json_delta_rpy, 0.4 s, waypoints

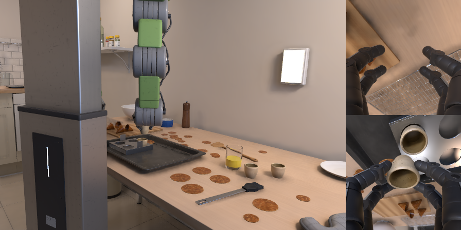R 350 0 108, 19 23 -96, -79 61 -1, 31, tips 19 -24 146, 18 23 146, -18 23 146, -18 -23 146. L 431 404 119, 0 0 -100, -57 82 0, 56, tips 18 36 146, 18 -36 147, -18 -36 147, -18 36 147. Base. Camera -678 -685 372, 87 45 -17, 47 -88 3

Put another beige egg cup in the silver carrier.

{"right": {"position": {"x": -66.9, "y": 81.6, "z": -13.4}, "rotation": {"roll": 0.5, "pitch": 0.7, "yaw": 14.6}, "grip": 0.13, "thumb": {"thumb_x": -0.2, "thumb_y": 4.6, "thumb_z": -1.2}, "index": {"index_x": 0.0, "index_y": -6.5, "index_z": -1.7}, "middle": {"middle_x": 0.0, "middle_y": -4.9, "middle_z": -0.7}, "ring": {"ring_x": 0.0, "ring_y": 4.8, "ring_z": -1.1}}, "left": {"position": {"x": 0.1, "y": 0.1, "z": -0.1}, "rotation": {"roll": 0.1, "pitch": 0.0, "yaw": 0.0}, "thumb": {"thumb_x": 0.0, "thumb_y": 0.0, "thumb_z": -0.1}, "index": {"index_x": 0.0, "index_y": -0.4, "index_z": 0.0}, "middle": {"middle_x": 0.0, "middle_y": -0.4, "middle_z": 0.0}, "ring": {"ring_x": 0.0, "ring_y": 0.4, "ring_z": 0.0}}, "base": {"forward": 0.0, "left": -0.2, "turn_left": 0.0}}
